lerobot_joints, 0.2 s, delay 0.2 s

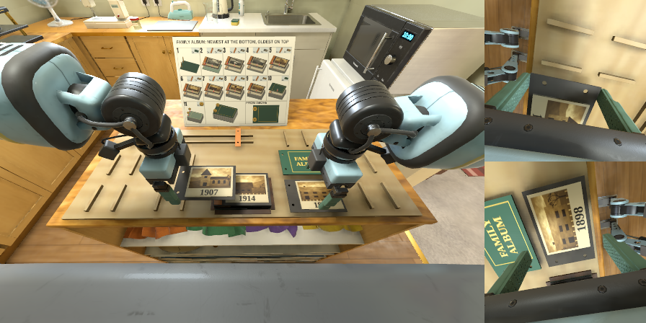R joints 113 48 -82 127 -88 97 -11, 391 -188 82, -1 -2 -100, -100 -1 1, 106. L joints 136 41 -107 125 -79 79 -8, 395 155 92, 0 1 -100, 100 1 0, 99. Torso joints 416. Base. Head 0 52. Camera 184 -1 436, 62 0 -79, 0 -100 0
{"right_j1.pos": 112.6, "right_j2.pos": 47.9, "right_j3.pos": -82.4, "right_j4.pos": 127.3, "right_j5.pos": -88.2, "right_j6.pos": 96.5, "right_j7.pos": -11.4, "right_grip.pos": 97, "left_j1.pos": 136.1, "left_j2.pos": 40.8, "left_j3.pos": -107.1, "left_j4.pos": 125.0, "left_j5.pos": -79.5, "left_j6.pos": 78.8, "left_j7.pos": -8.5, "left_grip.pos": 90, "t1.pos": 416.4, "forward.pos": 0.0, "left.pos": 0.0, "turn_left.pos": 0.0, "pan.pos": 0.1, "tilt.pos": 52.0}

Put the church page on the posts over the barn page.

{"right_j1.pos": 112.6, "right_j2.pos": 49.4, "right_j3.pos": -82.1, "right_j4.pos": 127.7, "right_j5.pos": -88.0, "right_j6.pos": 96.8, "right_j7.pos": -12.4, "right_grip.pos": 97, "left_j1.pos": 133.6, "left_j2.pos": 25.8, "left_j3.pos": -103.4, "left_j4.pos": 117.3, "left_j5.pos": -78.2, "left_j6.pos": 78.3, "left_j7.pos": -1.5, "left_grip.pos": 85, "t1.pos": 416.2, "forward.pos": -0.1, "left.pos": 0.1, "turn_left.pos": 0.0, "pan.pos": -0.1, "tilt.pos": 51.9}
